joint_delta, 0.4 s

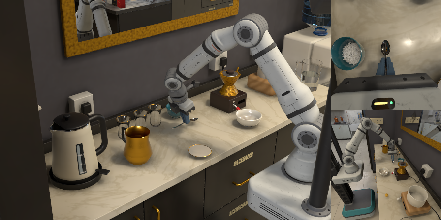R joints -18 33 103 154 -52 129, 578 88 36, 4 -35 -93, -100 5 -6, 4. Torso joints 494. Camera -610 1261 912, 67 -60 -45, -66 -75 0

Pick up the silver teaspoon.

R495442612410637443496
